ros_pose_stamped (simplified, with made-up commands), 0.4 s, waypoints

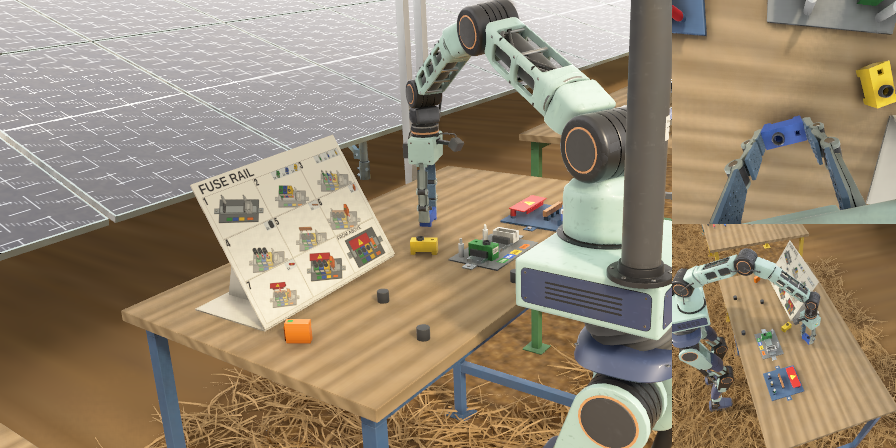R 594 -295 902, 1 1 -100, -35 94 0, 57. Base. Camera -459 1144 1491, 65 -69 -32, -74 -66 -8
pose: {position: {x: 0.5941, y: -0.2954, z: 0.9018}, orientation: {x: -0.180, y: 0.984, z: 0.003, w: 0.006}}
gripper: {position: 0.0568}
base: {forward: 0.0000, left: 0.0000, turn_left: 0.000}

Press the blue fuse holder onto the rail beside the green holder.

pose: {position: {x: 0.5409, y: -0.2796, z: 0.9364}, orientation: {x: 0.059, y: 0.998, z: 0.002, w: 0.002}}
gripper: {position: 0.0475}
base: {forward: -0.0001, left: 0.0000, turn_left: 0.000}
